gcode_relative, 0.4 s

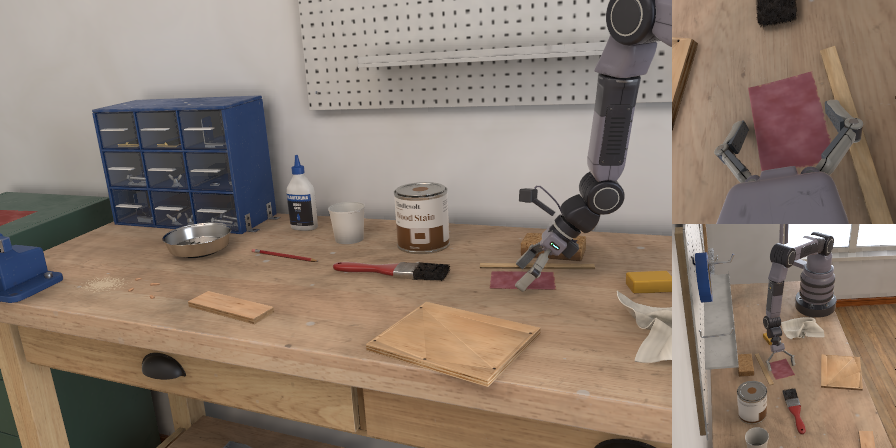R 489 155 9, 36 55 -76, 83 -56 -1, 92. Camera -445 760 477, 91 -28 -30, -32 -94 -9

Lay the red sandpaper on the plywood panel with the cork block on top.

G91 G1 X0.0 Y0.4 Z-3.3
